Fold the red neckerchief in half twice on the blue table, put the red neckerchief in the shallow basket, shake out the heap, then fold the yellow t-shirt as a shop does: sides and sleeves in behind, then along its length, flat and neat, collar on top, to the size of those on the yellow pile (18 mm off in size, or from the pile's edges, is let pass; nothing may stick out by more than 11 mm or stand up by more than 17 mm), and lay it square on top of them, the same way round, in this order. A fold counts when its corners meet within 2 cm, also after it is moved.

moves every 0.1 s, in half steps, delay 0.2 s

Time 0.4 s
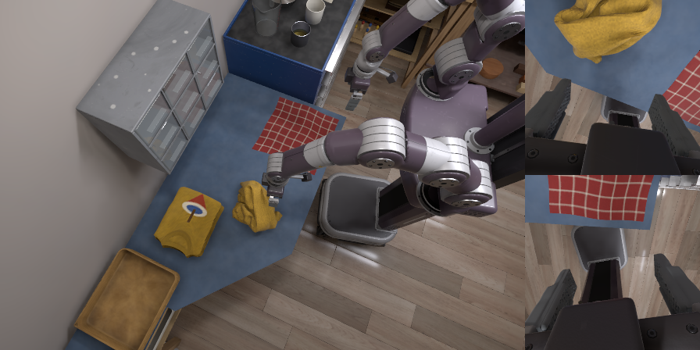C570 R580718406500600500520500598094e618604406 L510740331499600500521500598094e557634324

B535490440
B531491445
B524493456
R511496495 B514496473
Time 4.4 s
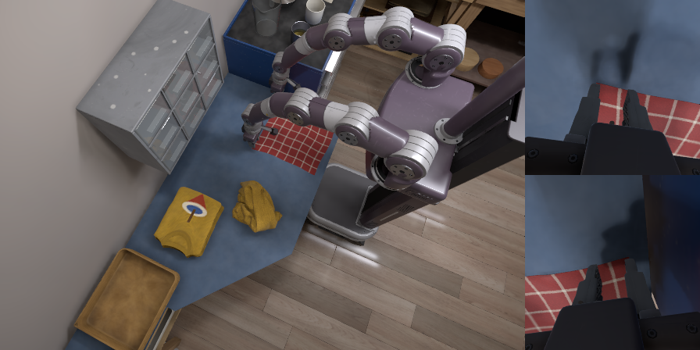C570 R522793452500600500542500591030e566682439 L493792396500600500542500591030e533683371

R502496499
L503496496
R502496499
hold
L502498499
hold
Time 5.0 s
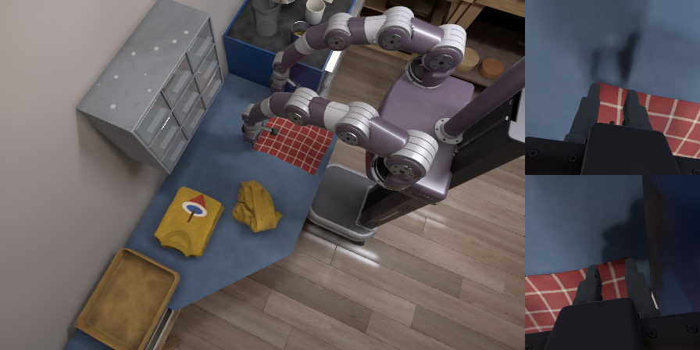C570 R522792452500600500542500591030e566682439 L493792396500600500542500591030e532683371

R502500499 L503500501
R504506498 L504506500
R505512496 L506512499
R505514496 L506514499
R505516496 L505514502
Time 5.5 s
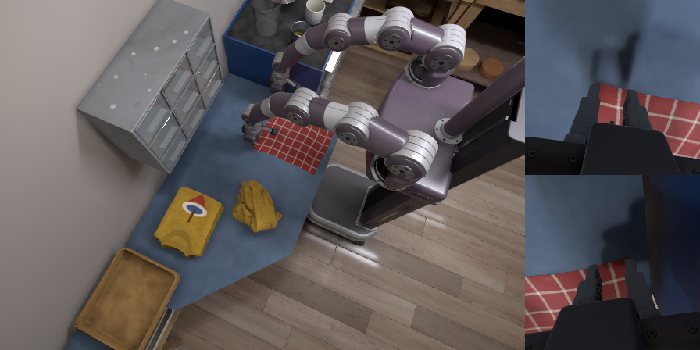C570 R522793452500600500542500591030e566683439 L493793396500600500542500591030e533684371

R505516496 L507516501
R505514496 L507514501
R505510496 L504510500
R503506496 L502506499
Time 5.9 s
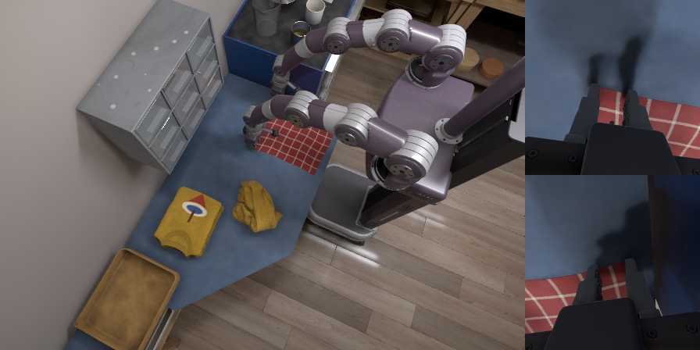C570 R523797452500600500542500591030e566687439 L494797396500600500542500591030e533688371

hold
hold
hold
R502500499 L504500498
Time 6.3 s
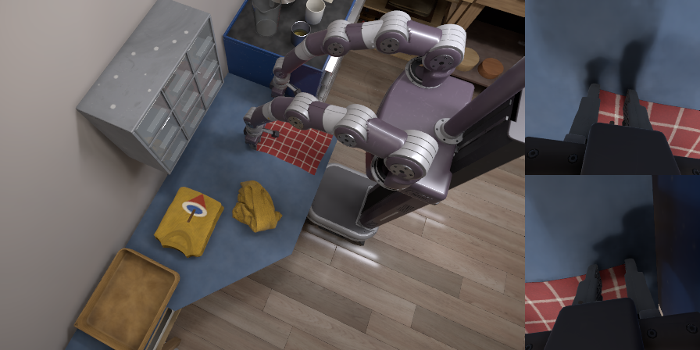C570 R523799451500600500542500591030e566688439 L494799397500600500542500591030e534689371

R502502499 L504502498
R502502499 L502504499
R502502499 L504506498
hold
hold
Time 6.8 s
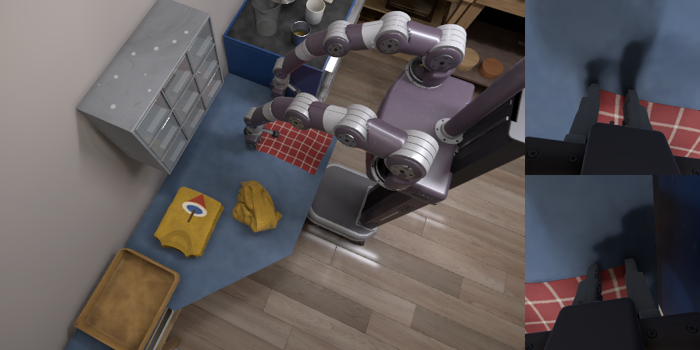C570 R523799451500600500542500591030e566689439 L494799397500600500542500591030e534690371

R502502499500500500493 L504502500500500500493
R501500497500500500490 L504500500500500500490
R500500496500500500494 L504500503500500500493
R500500496500500500490 L504500503500500500490
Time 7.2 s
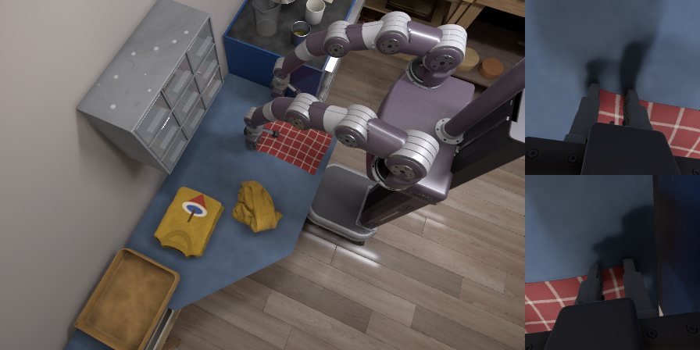C570 R523799451500600500542500591021e566689438 L495799397500600500542500591021e534689371

R501500493 L504500505
R501500493501500502497 L507500506500500500497
R499500494 L507500506
R498500492500500500495 L505500506500500500495
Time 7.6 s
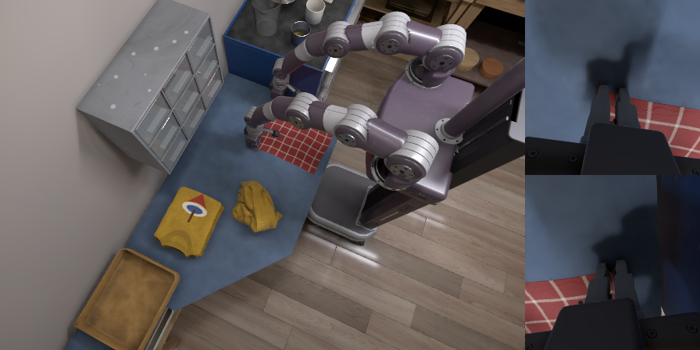C570 R522799450500600500542500591006e566688438 L495799398500600500542500591006e534689372

R498500492 L505500506
R499500494 L505500506
R500500496
R500500496 L504500503
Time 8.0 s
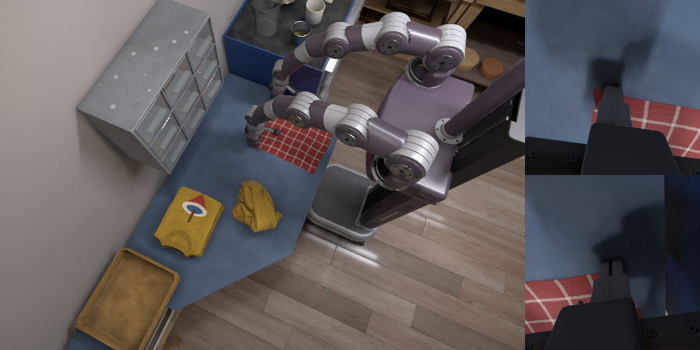C570 R522799449500600500542500591002e566689437 L496799399500600500542500591000e535690373

hold
hold
hold
L502492499
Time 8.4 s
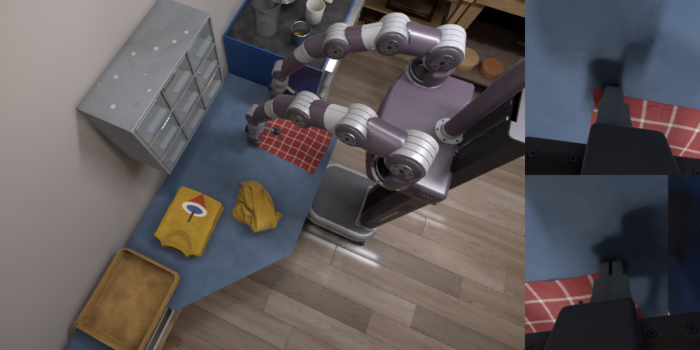C570 R521799448500600500542500591002e566689437 L496799399500600500542500591000e535690373

L503486501500500500520
L504486505
L511492508500500500538
L511496510
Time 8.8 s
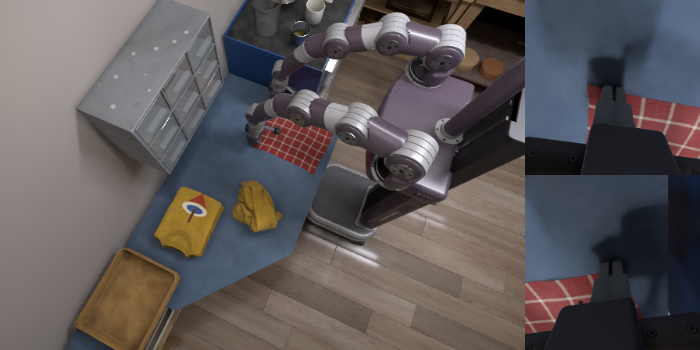C570 R521799448500600500542500591002e566689437 L497797400500600500542500591035e535688374

L511498510
L507504506
L503508501
L502510499
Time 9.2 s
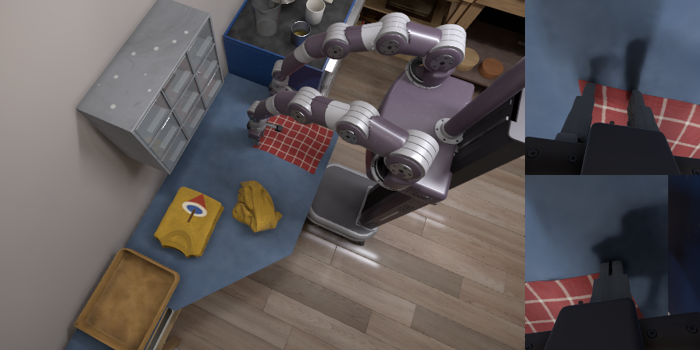C570 R521799448500600500542500591002e566689437 L498797402500600500542500591041e536688375

L502508499
L502504499
L502502499500500500497
hold
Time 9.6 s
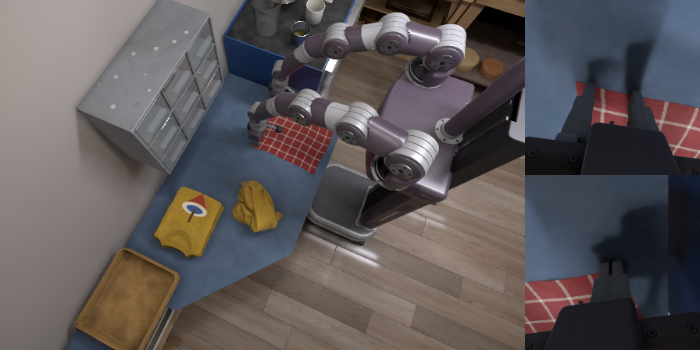C570 R521799448500600500542500591002e566689437 L498799402500600500542500591040e536690375

hold
hold
L502502499500500500495
L503502501
L504502500500500500492
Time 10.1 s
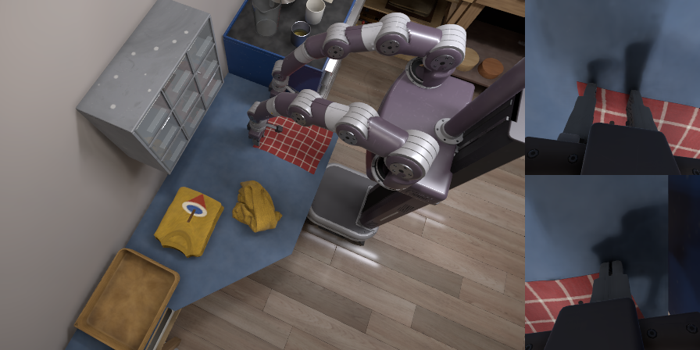C570 R521799448500600500542500591002e566689437 L498799402500600500542500591033e536690375

L505502502
L505502502500500500493
L506502504
L506502504500500500492
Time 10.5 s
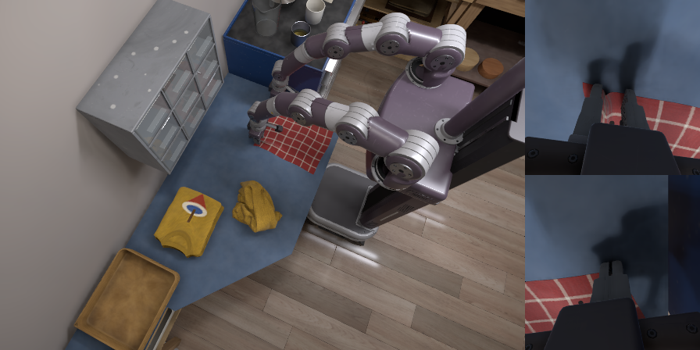C570 R521799448500600500542500591002e566689437 L498799403500600500542500591019e536690375

L504502505
L504502503500500500496
L506502504
L506502504
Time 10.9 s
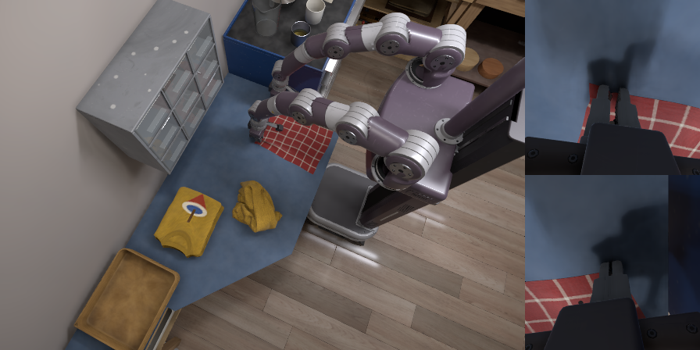C570 R521799448500600500542500591002e566689437 L499799404500600500542500591006e537690376

L505502502
L505502502
hold
hold
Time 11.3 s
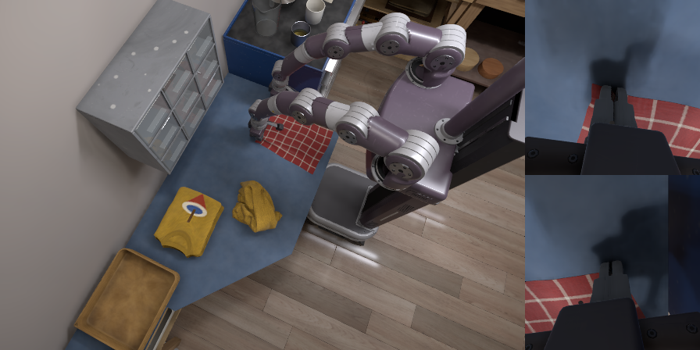C570 R521799448500600500542500591002e566689437 L499799405500600500542500591006e537690376

L504502500
hold
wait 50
R504492498 L505492497
R505482497 L506482495
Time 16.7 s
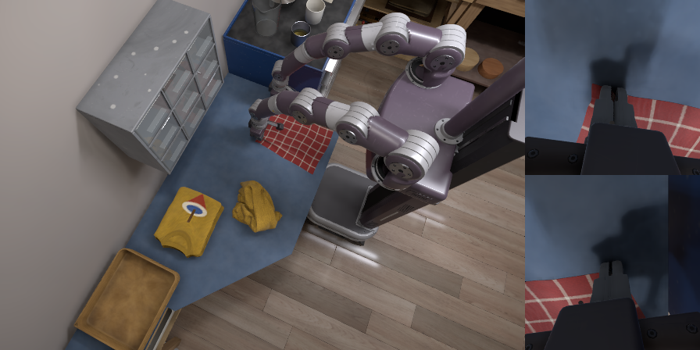C570 R521799448500600500542500591002e566689437 L499799405500600500542500591005e537690376

R507470497 L506470495500500500495
R510466493 L507464492
R512464492 L511462490
R514464491 L513464490
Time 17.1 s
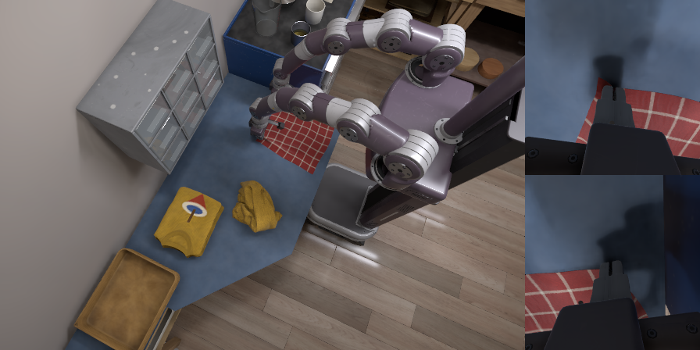C570 R523794448500600500542500591002e565682437 L500793404500600500542500591002e537683377

R516460492 L515462491
R520458491 L519458489
R526456485 L524456486
R530454484 L532454483
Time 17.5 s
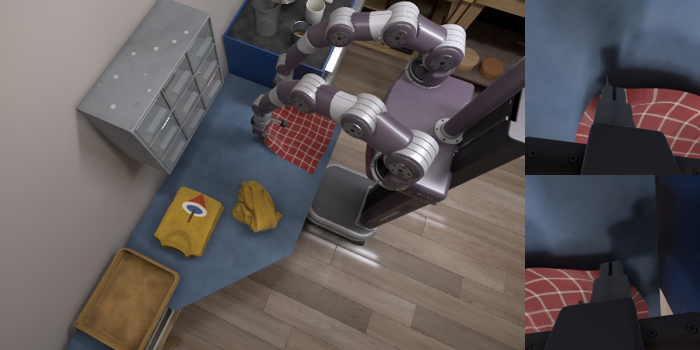C570 R526786446499600500542500591002e565671436 L503785402499600500542500591002e537672377

R536456483 L535456481
R540460481 L537460480
R539470480 L541468479
R541478479 L541478479
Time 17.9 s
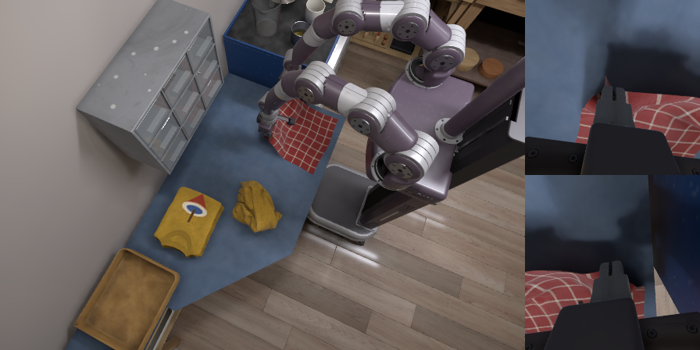C570 R534776442499600500542500591002e568659434 L511775398499600500542500591002e539659376

R541488479 L541488479
R543494478 L544494477
R548496475 L549496477
R553496475 L553496475
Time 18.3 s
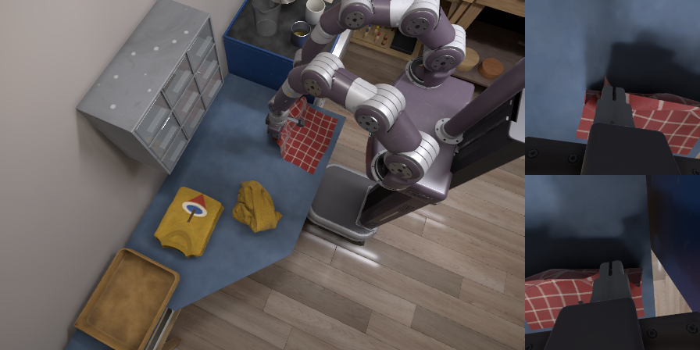C570 R542774438500600500542500591002e570653432 L519773394500600500542500591002e542652375

R554498475 L556496474
R553498473 L555496472
R553498473 L553498473
R552498474 L553498475
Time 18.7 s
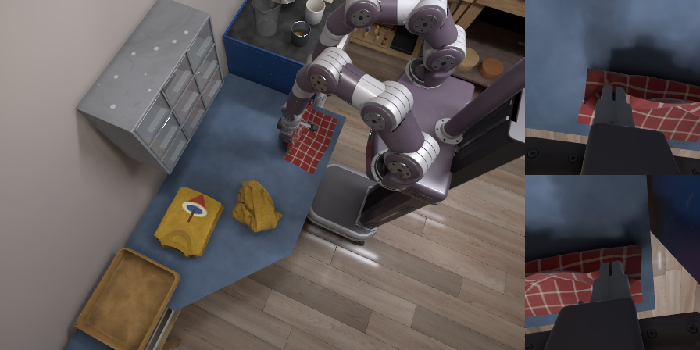C570 R553774433500600500542500591002e573649429 L531773388500600500542500591002e546648376

R549498477 L551498476
R547498478 L547500478
R543504478 L543504480503500501500
R541510479499500503500 L542510480
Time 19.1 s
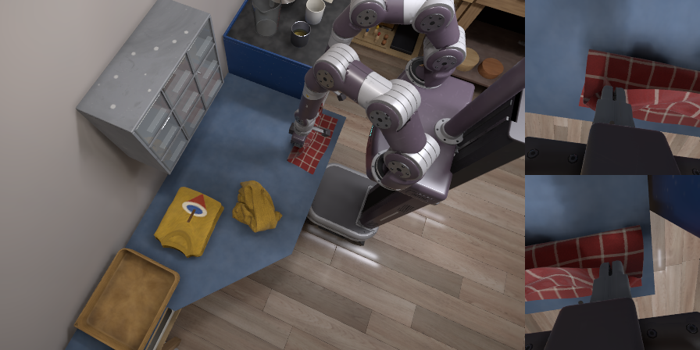C570 R564773428500600500542500591002e575647426 L542773383500600500542500591002e549647376

R539518480499500507500e489516496 L541518479505500502500e506508504
R539524479498500510500 L540524481509502505500
R536530483497500512500 L536530483510502507500
R533532485498500514500 L532532483510500507500
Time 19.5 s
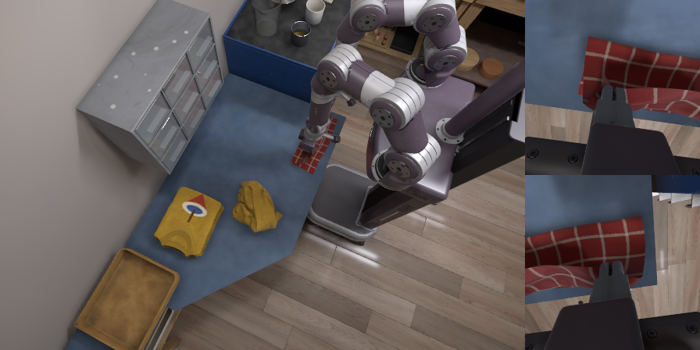C570 R572777424495600499542502591002e574650425 L550777379498600504543497590002e551650377

R529530486498500514500e502524499 L527530487512500507500e494542511
R525526486501498515500e501542497 L524526489513500509500
R517524490501498517500 L520524491515502513500
R516522492501500522500 L516520492516502515500
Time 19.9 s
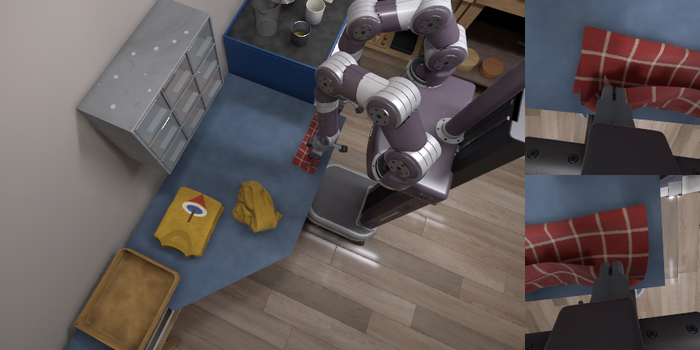C570 R578784421485599498541508591002e574659424 L556784376492599512543492590002e551659379

R514518493503500525500 L513518494517502518500
R514518493505498529500 L513520494519502522500
R512518492505496531500 L513518494518502525500
R510518493506496532500 L511516495518502525500
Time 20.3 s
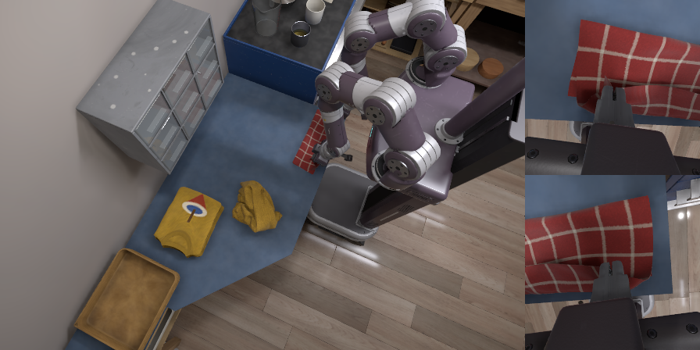C570 R581789419468595500539513591002e575669423 L559788375479595525546487588002e554670380

R511514495507498530500 L508514494518502525500
R509512496506498528500 L506514495518504525500
R505510497505498524500 L505510497516504519500
R504506498505498520500 L505506497511502515500
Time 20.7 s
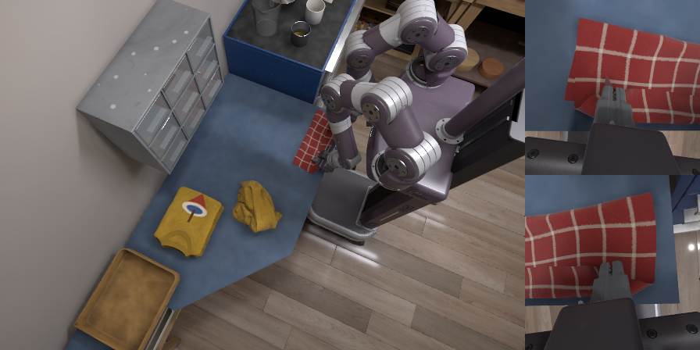C570 R583793418446584504533517593002e579683419 L561792374462584539551484584002e561684381

R504502498 L504502498507500510500
hold
R500498500501500502500
hold
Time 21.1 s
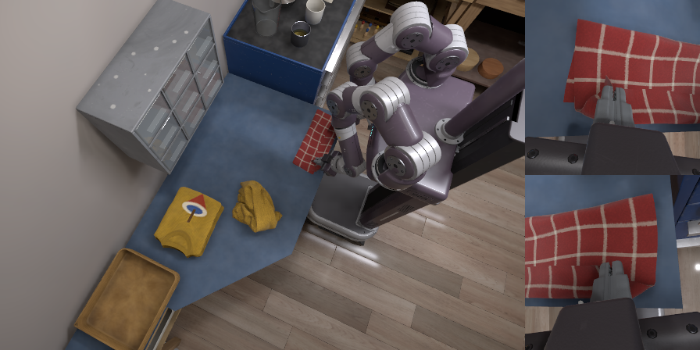C570 R583793418441580505531517594002e582689417 L561793374458580543552483584002e565689381

hold
hold
R500500500 L498498501 B499500500
R496500502 L496500502 B498500500
R495498503 L495500503 B496500500
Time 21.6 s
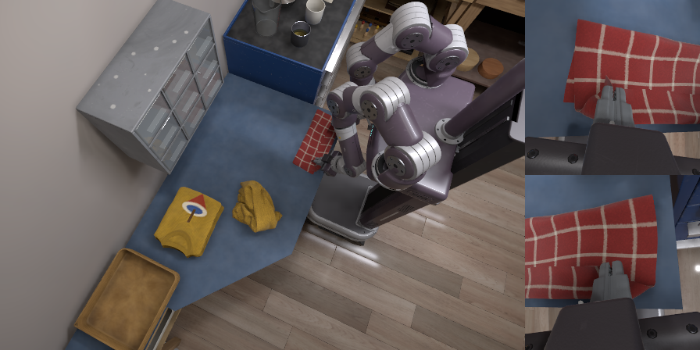C570 R583793419440580505531517594002e582689417 L561793374458580542552483584002e565689381

R492498502 L493498503 B495500500
R490498502 L489498505 B493500500
R487498506 L487498506 B491500500
R485498509 L484498508 B490500500
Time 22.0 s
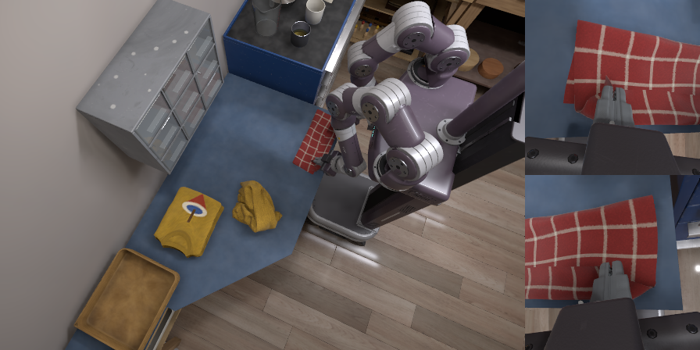C570 R583793418440580505531517594002e583688418 L561793374458580542552483584002e564688379

R482498508 L482498508 B489500500
R480500509 L478498510 B488500500
R476500511 L476498511 B487500500
R476498511 L478500510 B486500500
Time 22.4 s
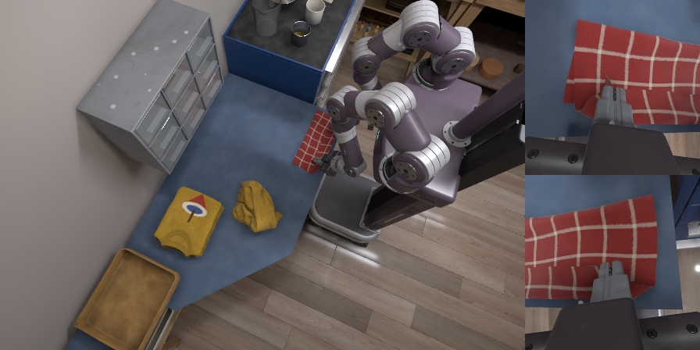C570 R583793418440580505531517594002e587686420 L561793374458580542552483584002e564686374

R475496512 L476500511 B485500500
R473498513 L473498513 B485500500
R473498513 L473498513 B484500500
R471498514 L471498514 B484500500
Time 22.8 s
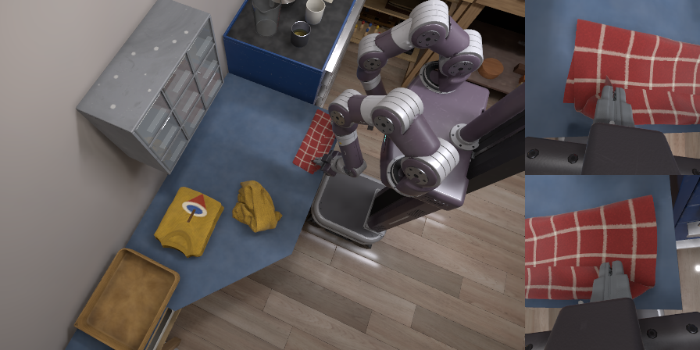C570 R583793418440580505531517594002e592684421 L561793374458580542552483584002e565684370

R471498514 L471498514 B484500500
R471498514 L473498513 B483500499
R474498515 L471498514 B483500499
R475498512 L473498513 B484500500
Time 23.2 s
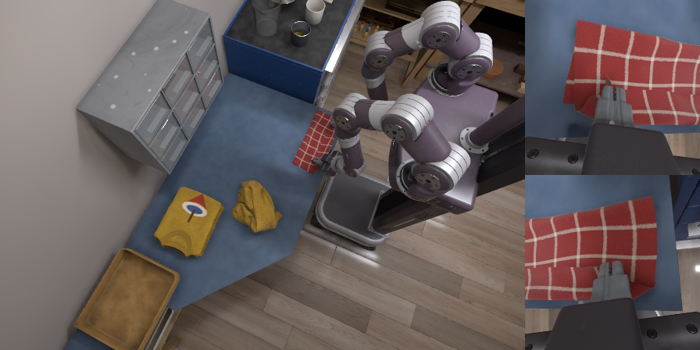C570 R583793419440580505531517594002e597682421 L561793374458580542552483584002e568682365

R473498513 L475498512 B485500500
R473498513 L473498513 B485500500
R475498512 L475498512 B485500500
R478498510 L478498510 B486500500
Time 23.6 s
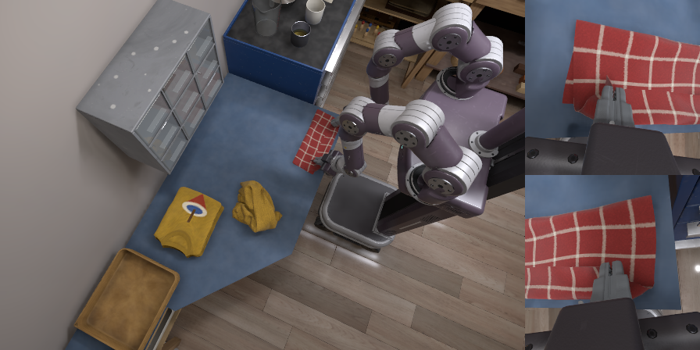C570 R583793419440580505531517593002e602680421 L561793374458580542552483584002e572680361

R480498509 L480498509 B487500500
R480498509 L482500509 B489500500
R482500509 L482500509 B490500500
R486500507 L484498508 B491500500
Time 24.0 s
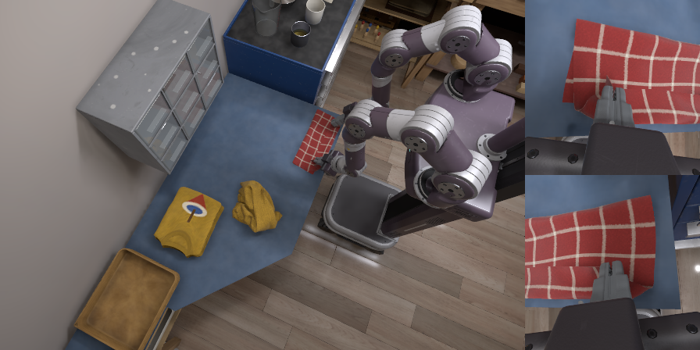C570 R583793418440580505531517594002e607679420 L561793374458580542552483584002e575679358

R487498506 L487498506 B492500500
R492496506 L491498504 B494500500
R493498503 L493498503 B495500500
L495498503 B496500500
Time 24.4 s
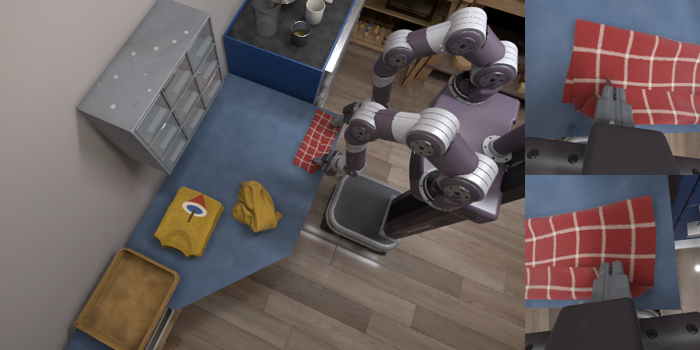C570 R583793419440580505531517593002e609679419 L561793374458580542552483584002e577679356

R498498501
hold
hold
R498494501 L498494501
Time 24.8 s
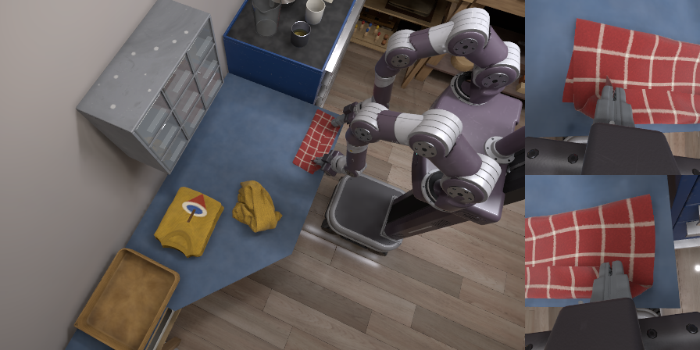C570 R583793419440580505531517593002e610679419 L561793374458580542552483584002e578678355

R487474506501500502500 L487476506501500502500
R476454511504500505500 L475454512503500505500
R466440516505500506500 L466442516502500508500
R460436519506502508500 L461438516502498510500
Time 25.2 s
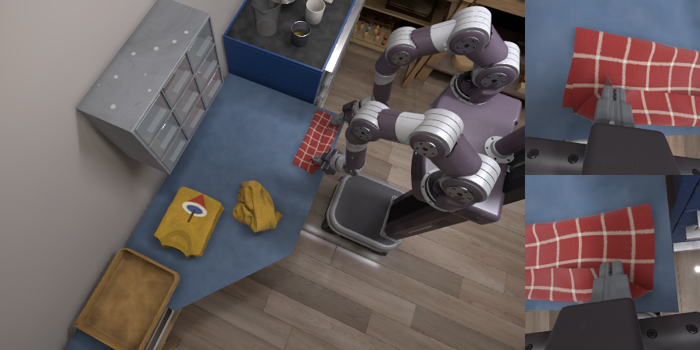C570 R580788420439579506531517594002e610674419 L558788376456579543552484584002e577674355

R457434520506502508500 L457434520505498511500
R456434519507500510500 L455434521505498511500
R455436521508500512500 L455438521503500512500
R455440521508502512500 L455442521504500514500
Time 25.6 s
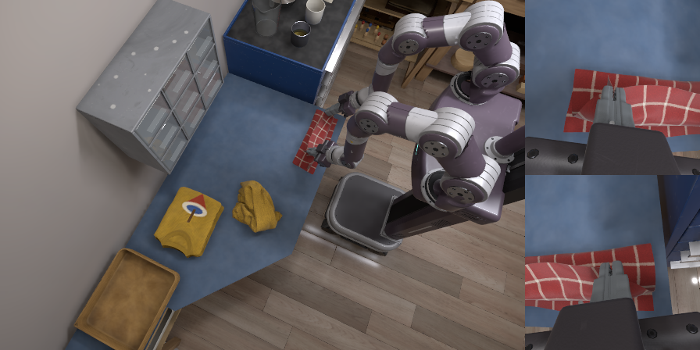C570 R571774424434575510530514594002e610662419 L549774380450574544553485584002e577662354

R457448520506502513500 L457448520504498514500
R460456519506502513500 L459456517504498514500
R464466517508502512500 L464468517506498513500
R469478514508502512500 L469480514506498513500
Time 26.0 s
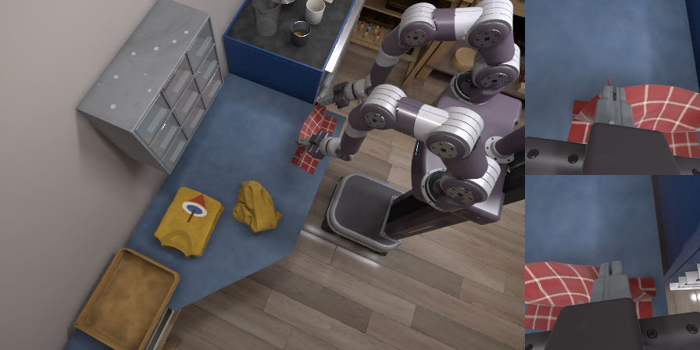C570 R561763429428568514530513594002e611655419 L539763384443568546553488584002e578655354

R473494513509500514500 L473494513505498515500
R475502512509500514500 L475504512505498515500
R478510510509502514500 L476510511505500515500
R480514509507502514500 L480512509507500514500
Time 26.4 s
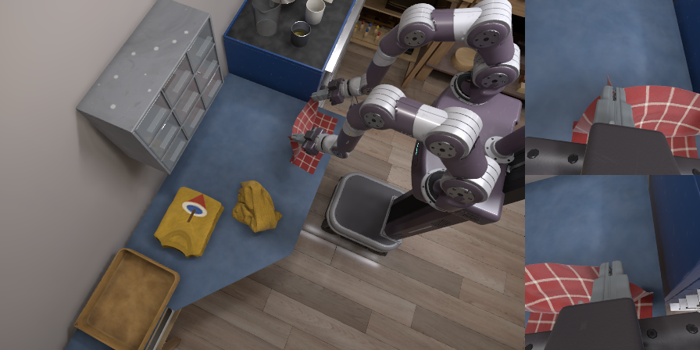C570 R555761432422560518530510595002e610658419 L532762388436560548553490584002e577659354

R486516507507502514500 L485516505507498514500
R491518504509502514500 L492518502505498515500
R502520499509502514500 L502520499505498515500
R511522495506502513500 L511522495506498513500
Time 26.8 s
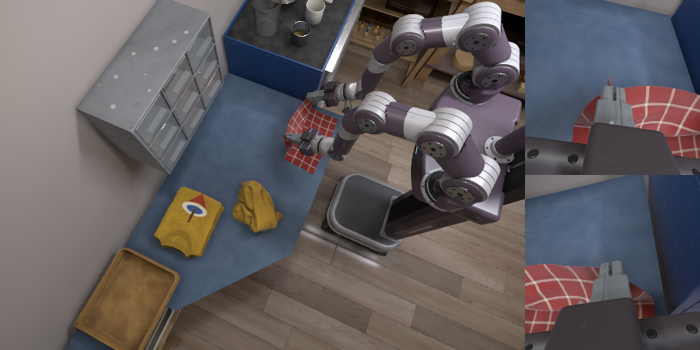C570 R551765434417551523531507595002e609668418 L528765389429551549554493584002e576668355

R520524491506502513500 L520524491506498513500
R525528488508502512500 L525526488504498514500
R529528486508502512500 L529528486504498514500
R533528485506502513500 L533530485506498513500
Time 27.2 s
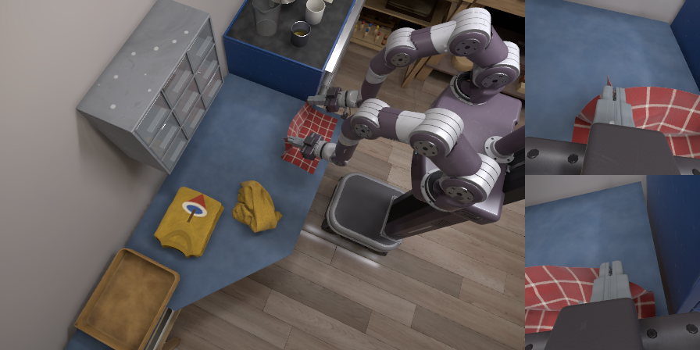C570 R555772432413540527532505595002e609678416 L532772387423540550553495585002e578678357

R534528482505502511500 L534528484505498511500
R532526483504502509500 L533526485502498510500
R529522486503502507500 L529522486502498508500
R525516488504502505500 L524516489503498505500
